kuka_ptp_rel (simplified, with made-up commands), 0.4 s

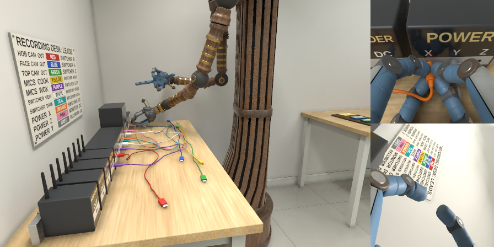R joints -40 -11 42 105 100 -75 -72, 542 -36 358, 25 96 7, 18 -12 98, 26, tips 0 -23 163, 146 0 158, 0 23 163, -146 0 158. L joints -28 18 -24 51 -66 -53 -125, 721 -79 44, 88 17 -44, 43 -64 64, 7, tips 0 11 177, 15 -1 175, -2 -16 176, -12 0 175. Torso joints 600. Base. Camera 219 1489 436, 7 -97 -25, -100 -7 -3

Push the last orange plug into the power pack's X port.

R: GRIP(26.1)
L: PTP_REL {A1 0.09, A2 0.39, A3 0.01, A4 -0.61, A5 -0.03, A6 0.29, A7 0.19}
L: GRIP(0.0)
SET_base({forward -0.3, left 0.0, turn_left -0.03})
